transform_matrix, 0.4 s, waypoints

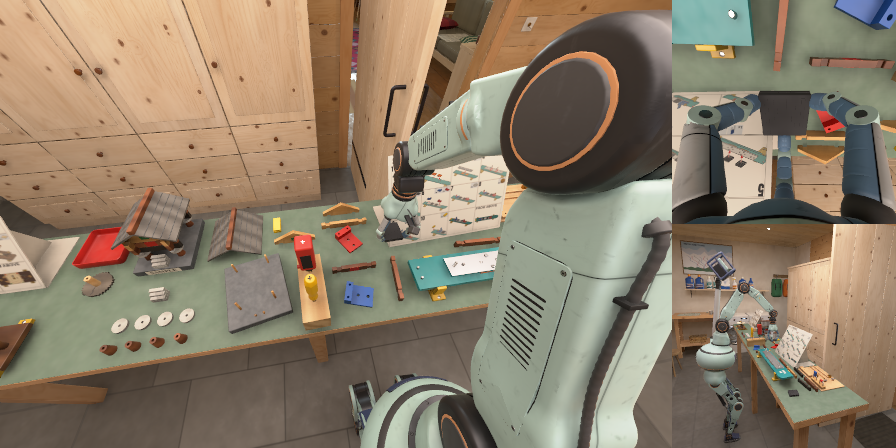R 432 -27 125, 0 0 -100, 47 88 0, 58, tips 0 -38 147, 34 19 146, -30 18 146. Base. Head -9 52. Camera 47 199 678, 61 -9 -78, -15 -99 0
matrix: -0.884 0.468 0.000 0.432 0.468 0.884 0.003 -0.027 0.002 0.002 -1.000 0.125; gripper: 0.058; thumb: 0.000 -0.038 0.147; index: 0.034 0.019 0.146; middle: -0.030 0.018 0.146
base: 0.000 0.000 0.000
head: -0.150 0.901

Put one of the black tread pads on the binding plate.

matrix: -0.883 0.468 -0.004 0.375 0.468 0.883 -0.004 -0.181 0.002 -0.005 -1.000 0.122; gripper: 0.043; thumb: 0.000 -0.025 0.144; index: 0.021 0.008 0.142; middle: -0.022 0.013 0.144
